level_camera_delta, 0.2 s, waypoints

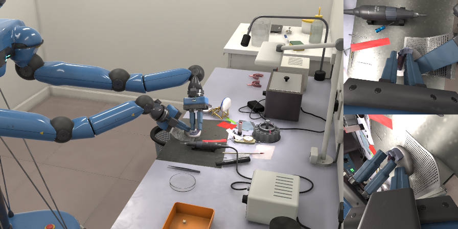R 50 798 1459, 72 62 30, -57 78 -24, 0. L 90 790 1449, 0 82 -57, -94 19 28, 18. Camera 1625, -1 45 89, 100 1 0

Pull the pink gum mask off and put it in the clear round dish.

R500503500500500501501 L500500500500500500497
